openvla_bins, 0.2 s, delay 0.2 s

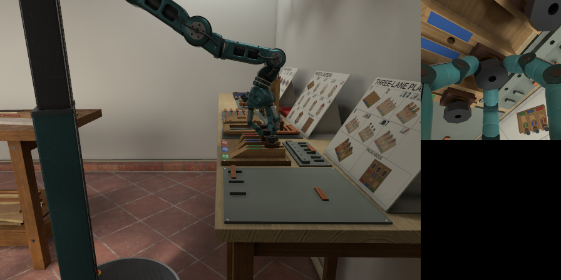R 201 -33 1021, 26 93 26, 97 -26 -3, 31, tips 0 -24 152, 21 12 152, -21 12 152. Base. Camera 321, -1 -96 -26

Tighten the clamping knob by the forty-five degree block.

128 128 128 130 211 150 29 128 128 128 128 128 128 128 128 128 128 128 128
